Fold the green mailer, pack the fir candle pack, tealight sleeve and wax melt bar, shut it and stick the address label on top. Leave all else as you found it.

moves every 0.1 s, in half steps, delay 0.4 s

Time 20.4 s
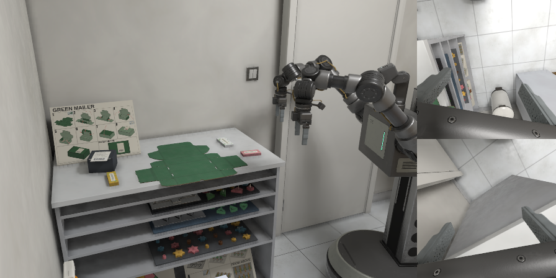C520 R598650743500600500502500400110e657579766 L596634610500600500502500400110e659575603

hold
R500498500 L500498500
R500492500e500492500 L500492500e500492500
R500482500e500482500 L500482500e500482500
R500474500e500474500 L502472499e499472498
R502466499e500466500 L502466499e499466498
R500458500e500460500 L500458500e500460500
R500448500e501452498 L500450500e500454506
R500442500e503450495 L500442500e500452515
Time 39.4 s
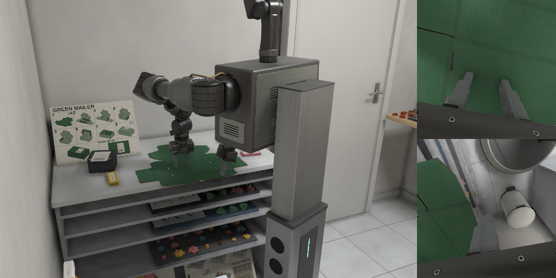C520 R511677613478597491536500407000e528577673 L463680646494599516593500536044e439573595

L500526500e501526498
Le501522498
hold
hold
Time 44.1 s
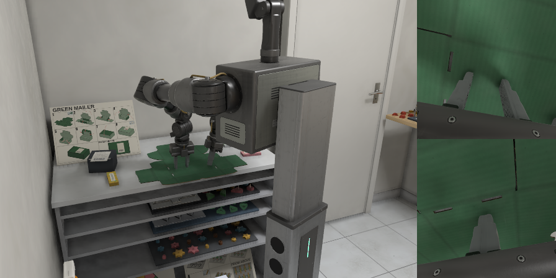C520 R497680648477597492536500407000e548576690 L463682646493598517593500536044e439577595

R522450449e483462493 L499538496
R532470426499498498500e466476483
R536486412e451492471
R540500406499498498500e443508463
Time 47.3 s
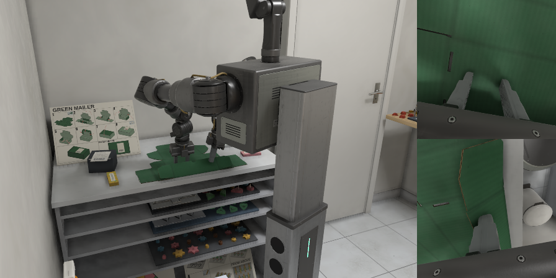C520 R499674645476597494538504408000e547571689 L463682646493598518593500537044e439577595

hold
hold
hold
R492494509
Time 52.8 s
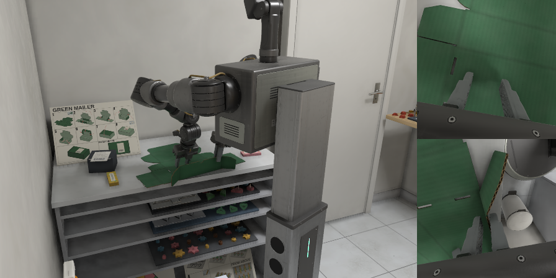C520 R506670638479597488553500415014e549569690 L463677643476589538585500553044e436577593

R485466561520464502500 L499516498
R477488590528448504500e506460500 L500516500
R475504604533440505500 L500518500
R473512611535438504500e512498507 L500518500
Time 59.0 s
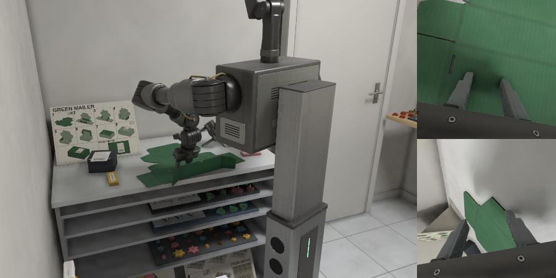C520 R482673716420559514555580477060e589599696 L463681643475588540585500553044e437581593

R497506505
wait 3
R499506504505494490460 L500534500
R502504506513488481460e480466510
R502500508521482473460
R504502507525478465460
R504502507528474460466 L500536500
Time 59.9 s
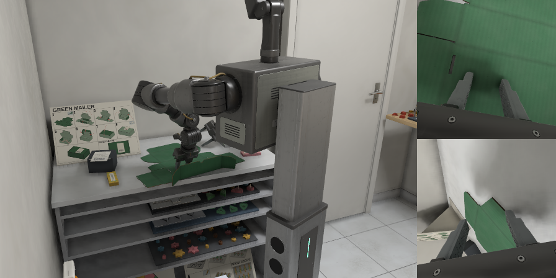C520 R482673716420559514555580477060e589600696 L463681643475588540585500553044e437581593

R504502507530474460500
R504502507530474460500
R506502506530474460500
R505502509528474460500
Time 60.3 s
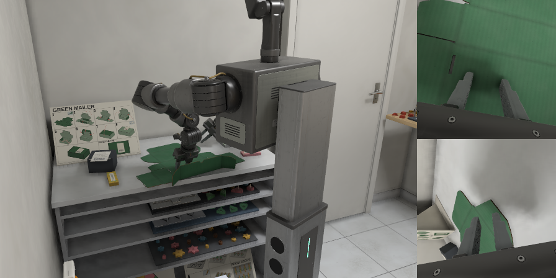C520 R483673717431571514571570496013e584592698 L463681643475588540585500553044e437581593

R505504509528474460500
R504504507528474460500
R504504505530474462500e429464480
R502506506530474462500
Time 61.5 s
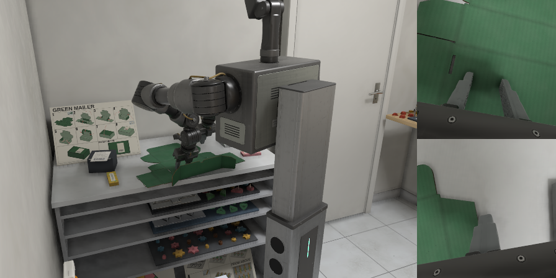C520 R486679717477591536584500554000e551577691 L463681643475588540585500553044e437581593

R482474495
R479462492
R474460489
R468462485
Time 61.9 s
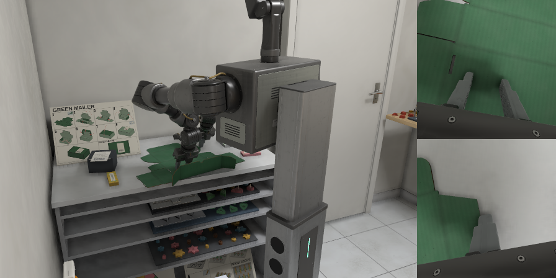C520 R484682716478590536585499553000e549582689 L463681643475588540585500553044e437581593

R468468483497498503500
R479480492490498514500
R497494503481500527536
R512502513474500539500
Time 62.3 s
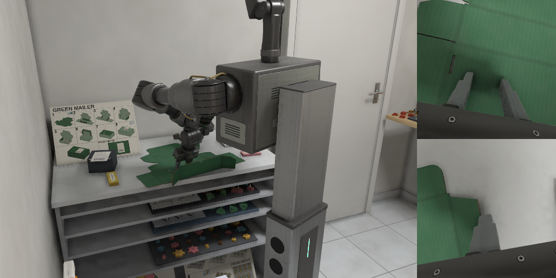C520 R482674715478590537585499553000e548578689 L463681643475588540585500553044e437581593

R515502514473500548500
R507506510476502551500
R500510508482506551529
R496514507482512549500e584556508
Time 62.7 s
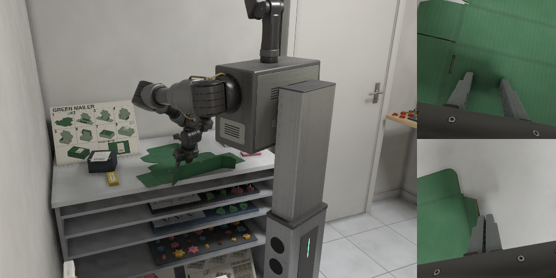C520 R480670713468590530584512553009e552575692 L463681643475588540585500553044e437581593

R498514509479516546500 L500536500
R497512509471522536500
R497514509464528526500
R493512511460530520500
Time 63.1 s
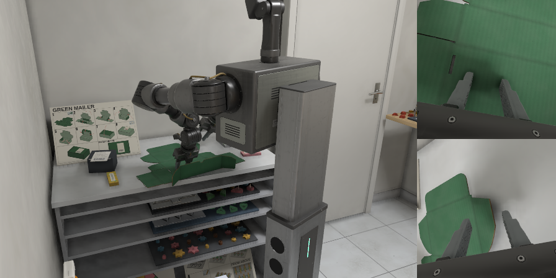C520 R482670714440578519575546547057e575582699 L463681643475588540585500553044e437581592

R495514510458530519500
R495512510458530519500
R495512510457530517500 L500536500
R495512510463526515500
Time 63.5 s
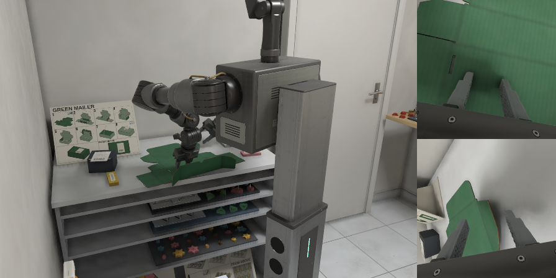C520 R482671715427566516568570524060e585591698 L463681643475588540585500553044e437581593

R494512508470522511500
R496510507483514507500
hold
hold
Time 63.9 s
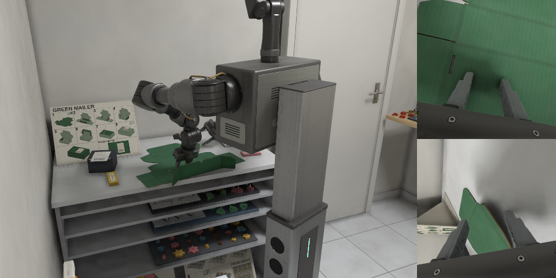C520 R482673716422561513560579489060e588598696 L463681643475588540585500553044e437581593

hold
R479506494504490507500 L500534500
R465504481509482516500
R453506468513476523500 L500532500
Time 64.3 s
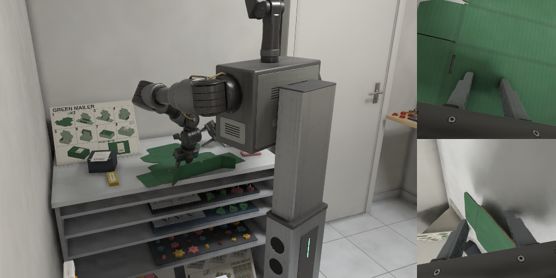C520 R482673717420558514555580477060e590601695 L463681643475588540585500553044e437581593

R457504461514476525500e478530484 L500530500
R472504448512478519500 L500528500
R488502441508480512500 L500526500
R497504436506482506500
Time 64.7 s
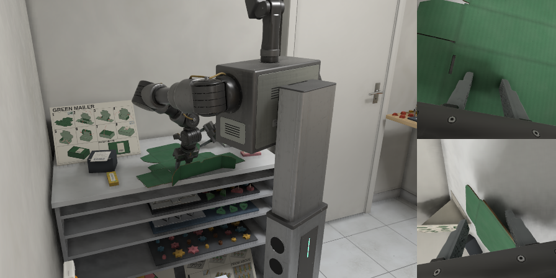C520 R478674714415552510551585484060e588603694 L463681643475588540585500553044e437581593

R497502440506482505500
R482492462503480503500
R469478487505476503500
R474458491516470504500
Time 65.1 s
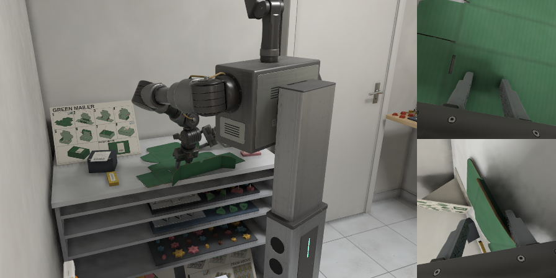C520 R474674704409542501542591498060e586607692 L463681643475588540585500553044e437581593

R491444484529466506500
R508442472538462507500
R515450466540462509500
R517462461541462511500
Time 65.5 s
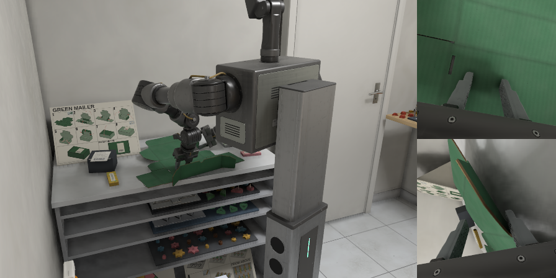C520 R472672697409541493541591506060e585607692 L463681643475588539585500553044e437581593

R519468459541462511500
R522476456541462511500 L501526498
R524482455541462511500e503464511
R525490457540464513500e505470509
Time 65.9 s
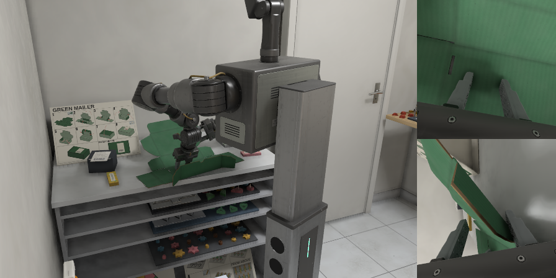C520 R473661691411541479531586540060e586597696 L463681643475588540585500553044e437581593

R524494461538464516500
R526500461536462516500
R526502461539462517500
R526506463539464517500
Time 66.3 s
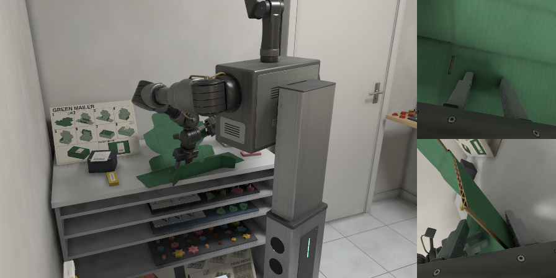C520 R478656683414542470511572569060e588590699 L463681643475588540585500553044e437581593

R525508465539466517500
R522512468539466519500
R520516471539466519500e502502499
R519518473537466520500e502504499
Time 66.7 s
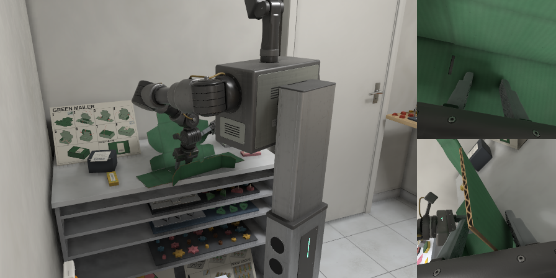C520 R483655676418541461485550585060e590586700 L463681643475588540585500553044e437581593

R516522476534468517487e499508498
R506536486524476511500
R497554497516484506476
R492566502509490502500
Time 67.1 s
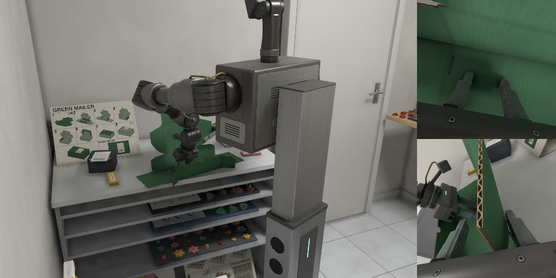C520 R488656670420541456461521590060e591584700 L463681643475588540585500553044e437581593

R486570502506492500475 L502526499497502497500
R481550508
R486532515499498498477
R487518519499500496500 L501526498
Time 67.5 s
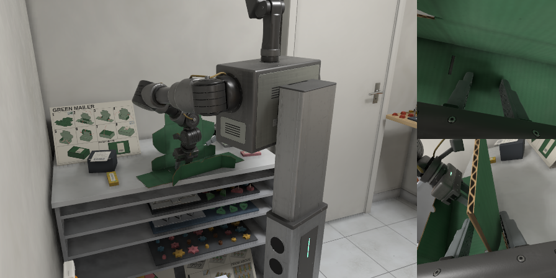C520 R490661669422541453449501586037e591587700 L463681643474588540585500553044e437581593

R490518514
R496522507 L502526499
R497526505
R499528502
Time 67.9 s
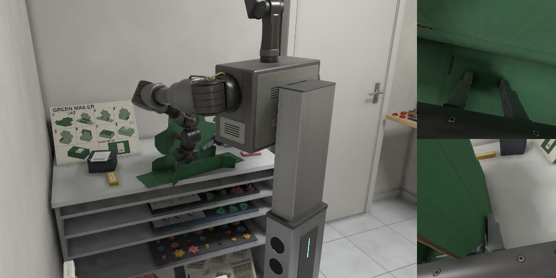C520 R487668672422541452446498584004e587593698 L463681643475588540585500553044e437581593

L501526498
hold
hold
L503506497495498497500
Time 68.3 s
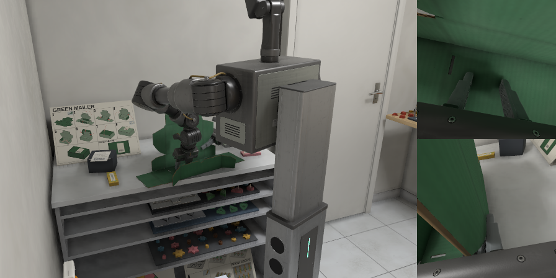C520 R486667673423541451446498584003e585593698 L463681643475588540585500553044e437581593

L505486496494496495460
L502458491497496490460
L494430487502498485460e456440472
L483412478503500476464e434426443
L472406471502502466500
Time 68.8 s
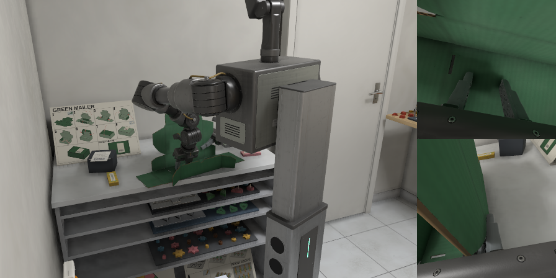C520 R486667673423541451446499584003e585593698 L464681642475589539584500554044e437581593

L447420464506502458500
L425442460511504453500
L408466459514506450500
L400480468514508450500
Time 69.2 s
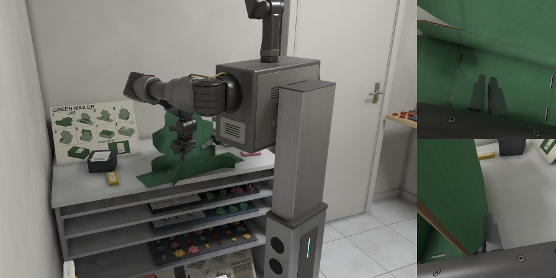C520 R486667673423541451446499584003e585593698 L463667639485590540583490555000e430571588

L397500490513506454500
L395520511515506460500
L399534531514506464500
L413538543513506469500
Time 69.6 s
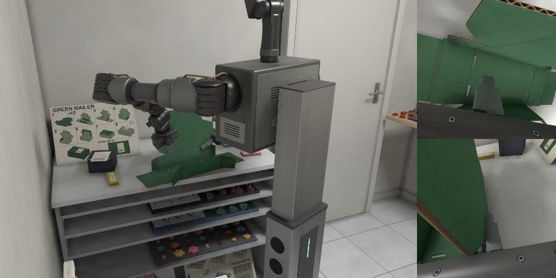C520 R486667673423541451446499584003e585593698 L449656631513588546577462551000e410566558

L456528555508504479500
L504520561e517522557
L529528554
L531544532
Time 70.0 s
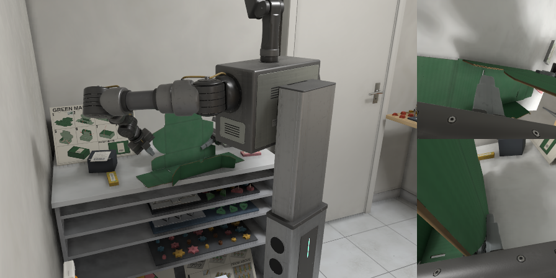C520 R486667673423541451446499584003e585593698 L429659633537577552566439543000e405574541

L529550485500496506500
L534540446500492515500
L557526441500486529500
L583518464501482539500
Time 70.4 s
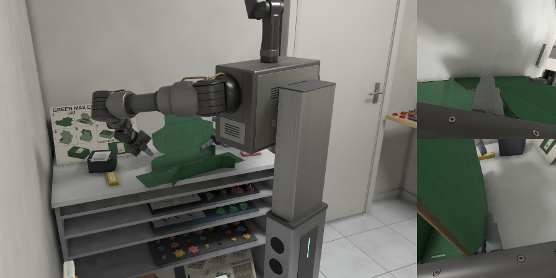C520 R486667673423541451446499584003e585593698 L429664643543573553562433541000e408580550

L594516501502484541500
L590518529503486537500e526518572
L567518549502490527500e535518588
L545516558501494516500e535514579
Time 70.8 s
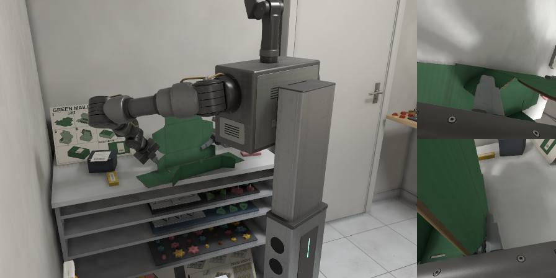C520 R486667673423541451446499584003e585593698 L438671635530577556568441545000e407584545

L522512560e529510562
L509506556501500502500e523504547
L501502539
hold
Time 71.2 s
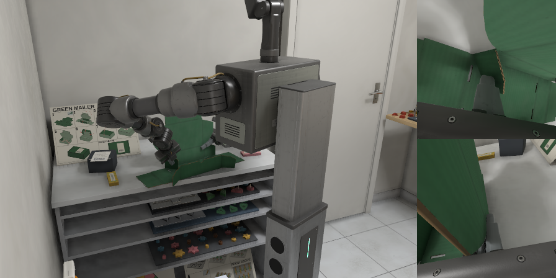C520 R486667673423541450445499584003e585593698 L454673640507580560575456550000e411586554

hold
hold
hold
hold
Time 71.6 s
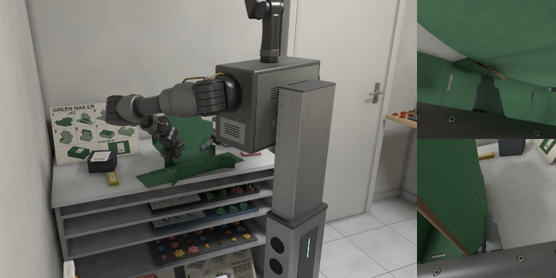C520 R486667673423541451446499584003e585593698 L456674648505580560575458550000e416588564

L495504504
L494506506
hold
hold
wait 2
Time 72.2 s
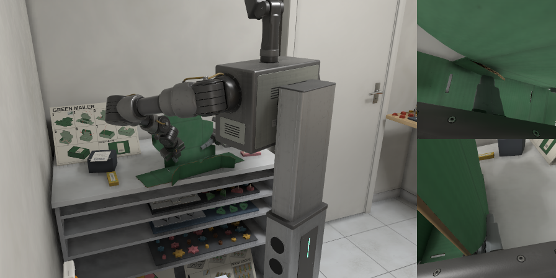C520 R486667673423541451446499584003e585593698 L456674648505580560575458550000e416588564

L498502499
L497492478496502499500
L495478456489504499500
L491452444485506498500
L488434441481508499500
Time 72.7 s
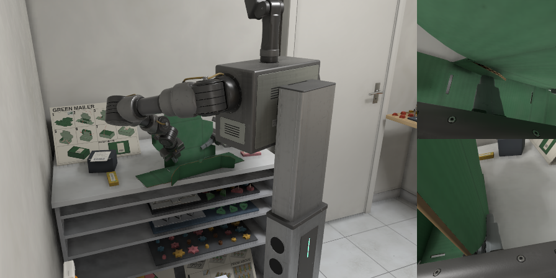C520 R486668673423541451446499584003e585593698 L456674649505580560575458550000e416588564

L490436426479508500500
L495454407477506501500e477430467
L503472393475506499500e482440468
L512484388475506501500
